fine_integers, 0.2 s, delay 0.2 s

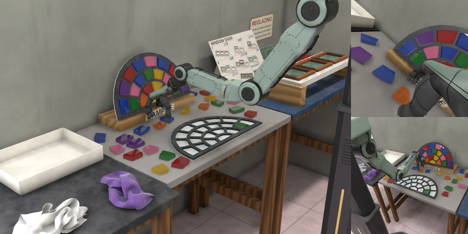R 761 -40 55, 0 0 -100, 100 -6 0, 75, tips 20 9 149, 31 103 150, 8 104 150, -13 49 80. Base. Camera -404 1702 927, 48 -78 -39, -85 -53 1
76061,-3956,5478,-22845,-21546,-20,7509,1972,897,14876,3120,10280,15000,845,10353,14992,-1346,4862,7984,0,0,0

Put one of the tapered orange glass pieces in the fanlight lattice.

75896,-3981,2443,-23004,-21371,-23,5337,1979,2136,14878,3118,9066,15000,843,9100,14996,-1344,4861,7993,1,0,0
